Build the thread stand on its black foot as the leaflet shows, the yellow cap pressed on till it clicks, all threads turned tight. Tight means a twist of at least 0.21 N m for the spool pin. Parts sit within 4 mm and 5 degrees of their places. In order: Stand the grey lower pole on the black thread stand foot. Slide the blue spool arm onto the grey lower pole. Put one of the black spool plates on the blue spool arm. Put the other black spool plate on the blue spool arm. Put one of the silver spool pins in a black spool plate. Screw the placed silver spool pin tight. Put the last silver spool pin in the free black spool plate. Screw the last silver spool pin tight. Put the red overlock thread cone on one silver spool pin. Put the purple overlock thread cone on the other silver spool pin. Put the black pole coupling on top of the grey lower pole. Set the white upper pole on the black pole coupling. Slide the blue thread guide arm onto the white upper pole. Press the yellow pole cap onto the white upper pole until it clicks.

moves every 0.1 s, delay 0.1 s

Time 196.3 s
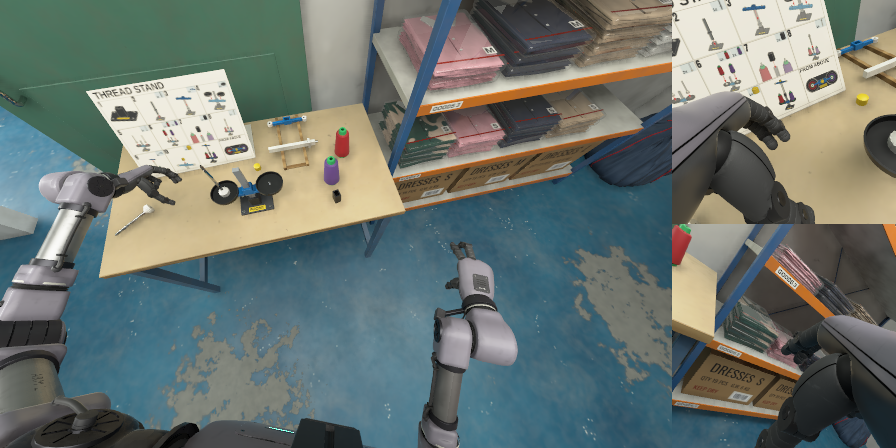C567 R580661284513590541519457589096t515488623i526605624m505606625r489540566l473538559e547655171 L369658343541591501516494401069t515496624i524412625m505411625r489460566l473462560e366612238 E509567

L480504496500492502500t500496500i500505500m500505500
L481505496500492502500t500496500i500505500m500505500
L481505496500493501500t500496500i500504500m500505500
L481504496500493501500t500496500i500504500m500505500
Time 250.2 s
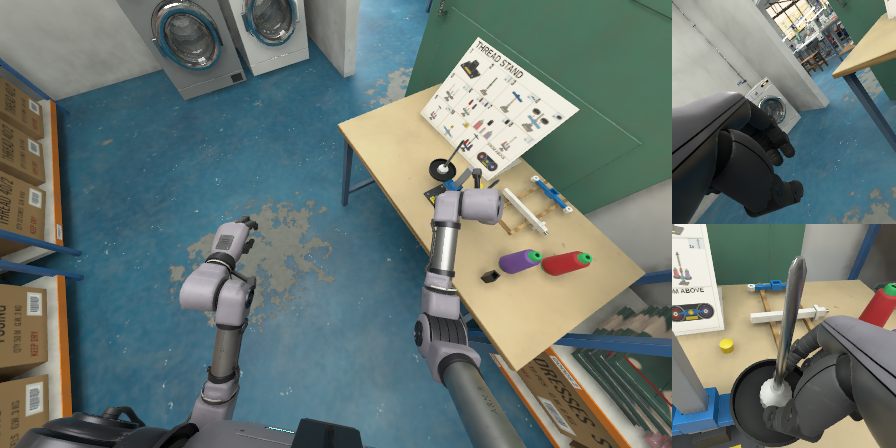C567 R606662334501589546598508482015t515525624i522566626m505544563r488542556l472539551e555645243 L437660307501590543490543410025t515473624i522433625m505433625r489460566l473462559e432655189 E509567

R495500503499547500500t502510498i499491498
R495500503499540500500t502512497i499489497
R497500503499530499500t502510498i499490497
R498500501499517500500t501504499i500496499
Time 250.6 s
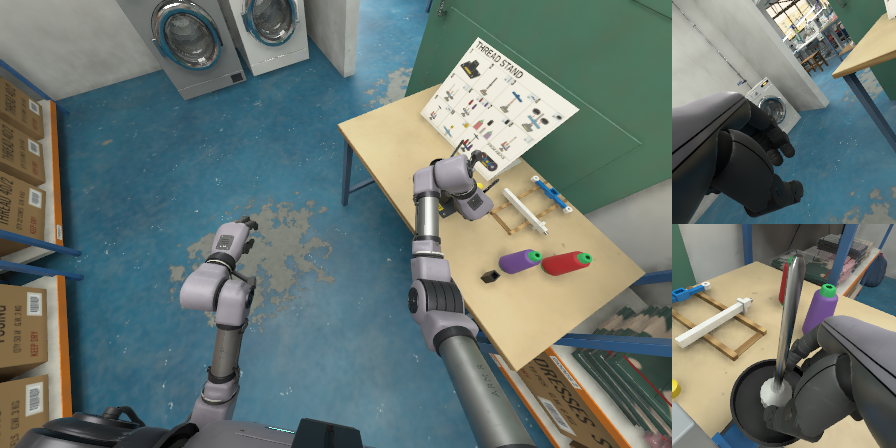C566 R605662334530589535566507425015t515526624i522567626m505545563r488543555l472540551e552631260 L437660307501590543490543410025t515473624i522433625m505433625r489460566l473462559e432655189 E509567

R499500500500508501500t500499500i500501500
hold
Rt500499500
Rt501499500i500501500
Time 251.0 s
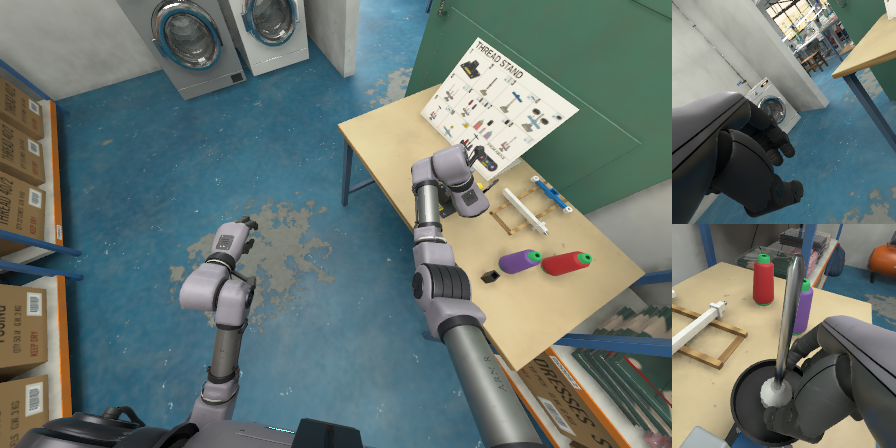C567 R605662334535589530553507415017t514525624i522569626m505545563r488543555l472540551e552625265 L437660307501590543490543410025t515473624i522433625m505433625r489460566l473462559e432655189 E509567

Rt501497500i500502500
Rt501494500i501505500m500499502r500499502l500499502
Rt500495500m500499506r500498506l500499504
Rt499498500m500498507r500497507l500499504
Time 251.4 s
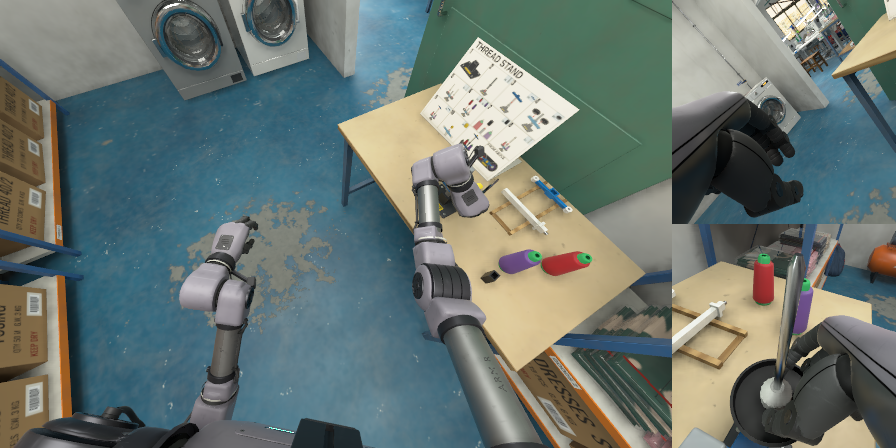C567 R605663334535589529553507416021t515521624i523571626m505544563r488543556l472540551e552625265 L437660307501590543490543410025t515473624i522433625m505433625r489460566l473462559e432655189 E509567

R500499500500494499500m500500506r500498506l500499505
R501499499499486499500m500500505r500500504l500499504
R502500497499476500500r500500503l500499503
R503499497500466500500m500500502l500499502
